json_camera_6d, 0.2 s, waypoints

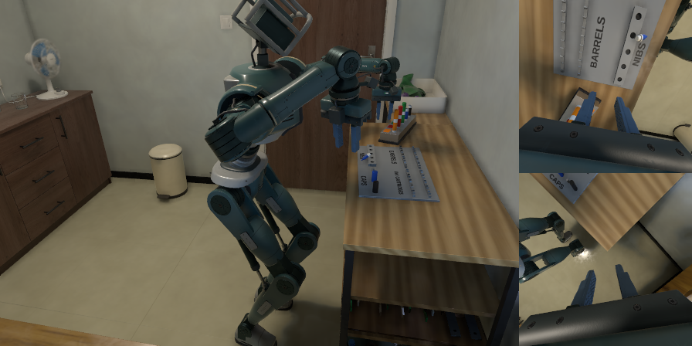R 218 -71 940, 17 82 55, 70 29 -65, 36. L 518 -236 1579, 5 88 48, -97 -6 21, 34. Base. Camera 1486, -5 -89 -45
{"right": {"position": [0.218, -0.071, 0.940], "rotation": [0.690, -0.500, 0.524, 0.702, 0.288, -0.651], "gripper": 0.036}, "left": {"position": [0.518, -0.236, 1.579], "rotation": [-0.216, 0.477, -0.852, -0.975, -0.059, 0.215], "gripper": 0.034}, "base": [0.000, 0.000, 0.000]}

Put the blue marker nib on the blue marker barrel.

{"right": {"position": [0.218, -0.071, 0.940], "rotation": [0.690, -0.500, 0.524, 0.702, 0.287, -0.651], "gripper": 0.036}, "left": {"position": [0.489, -0.211, 1.551], "rotation": [-0.557, 0.429, -0.711, -0.828, -0.222, 0.515], "gripper": 0.034}, "base": [0.000, 0.000, 0.000]}
